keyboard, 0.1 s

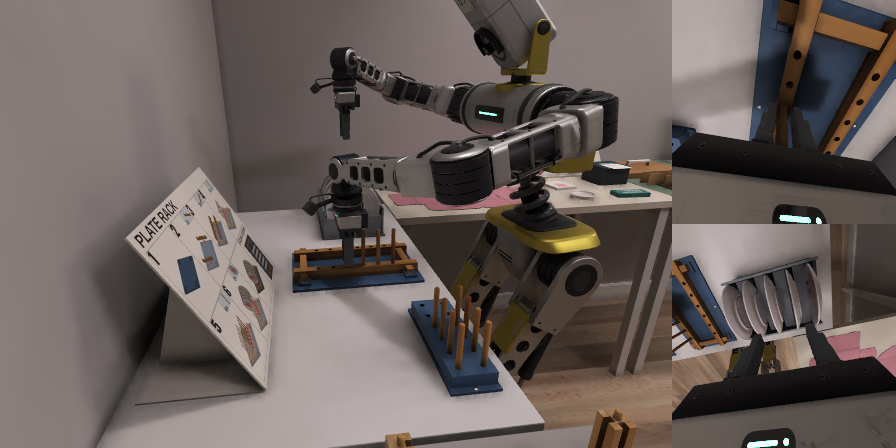R 22 165 1210, 0 100 0, -10 0 100, 58. L 16 394 823, 0 100 0, -11 0 99, 21. Base. Camera 447, -1 35 94, 100 3 0

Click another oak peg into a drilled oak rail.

L> r23
